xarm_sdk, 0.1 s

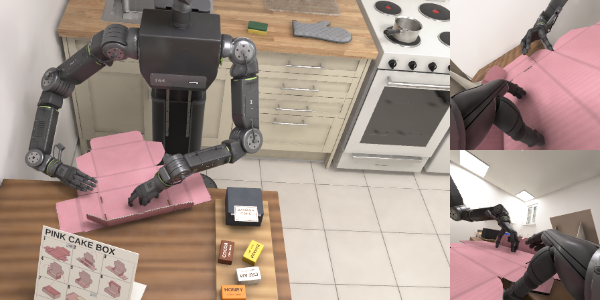R 361 -286 846, 3 84 -55, 66 40 64, 81, tips 13 -11 103, 18 89 104, 3 90 105, -11 91 102, -24 88 86. L 421 -95 835, -11 -8 -99, -37 93 -3, 78, tips 13 4 104, 20 -86 105, 5 -87 105, -8 -34 56, -18 -32 50. Base. Camera 1424 28 2148, -69 9 -72, 2 99 10
right.set_servo_cartesian([360.8, -285.7, 846.5, 130.5, -32.3, 153.2])
right.set_gripper_position(850)
right.move_thumb(12.6, -10.8, 103.0)
right.move_index(17.8, 89.2, 104.0)
right.move_middle(3.2, 89.9, 105.1)
right.move_ring(-10.7, 90.6, 102.0)
right.move_little(-24.0, 87.6, 85.9)
left.set_servo_cartesian([421.2, -95.2, 834.7, -178.2, -7.7, -158.4])
left.set_gripper_position(821)
left.move_thumb(13.1, 4.0, 104.0)
left.move_index(19.9, -85.9, 105.1)
left.move_middle(5.1, -86.9, 105.3)
left.move_ring(-8.0, -33.7, 55.6)
left.move_little(-18.1, -32.4, 50.2)
base.move(0.0, 0.0, 0.0)

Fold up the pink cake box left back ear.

right.set_servo_cartesian([363.6, -266.5, 846.4, 133.7, -35.7, 152.4])
right.move_thumb(12.6, -10.3, 102.7)
right.move_index(18.0, 88.9, 103.9)
right.move_middle(3.2, 89.1, 105.4)
right.move_ring(-10.7, 90.8, 102.1)
right.move_little(-23.7, 88.1, 85.1)
left.set_servo_cartesian([420.1, -94.2, 826.6, -179.7, -8.0, -158.1])
left.set_gripper_position(790)
left.move_thumb(12.8, 2.7, 104.6)
left.move_index(19.9, -85.3, 104.6)
left.move_middle(4.1, -83.9, 106.3)
left.move_ring(-8.0, -33.8, 55.7)
left.move_little(-18.0, -32.4, 50.3)
base.move(0.1, -0.1, 0.0)
